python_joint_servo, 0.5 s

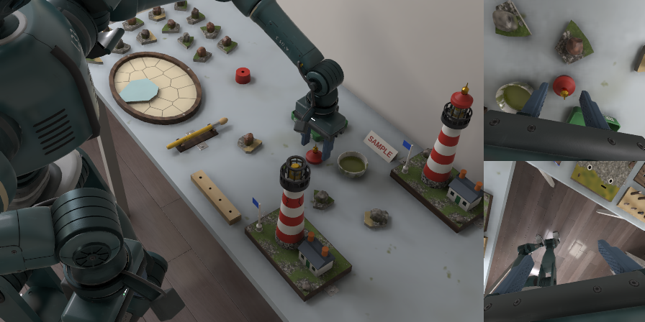R joints -7 123 19 118 -56 83 -146, 347 -332 1176, 0 0 -100, 0 -100 0, 110. L joints 77 53 -106 80 -93 64 -95, 488 359 843, -1 0 -100, -84 55 1, 54. Torso joints 462. Base. Camera 583 -626 1850, -18 66 -73, 97 26 -1
right.servo_j([-0.116, 2.150, 0.327, 2.065, -0.979, 1.452, -2.553])
right.gripper.move(0.110)
left.servo_j([1.346, 0.931, -1.842, 1.389, -1.629, 1.112, -1.662])
left.gripper.move(0.054)
torso.move(0.462)
base.move(0.000, 0.000, 0.000)

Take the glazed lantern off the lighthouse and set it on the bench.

right.servo_j([-0.116, 2.150, 0.327, 2.064, -0.979, 1.451, -2.553])
left.servo_j([1.532, 0.967, -1.765, 1.598, -1.599, 1.352, -1.515])
left.gripper.move(0.050)
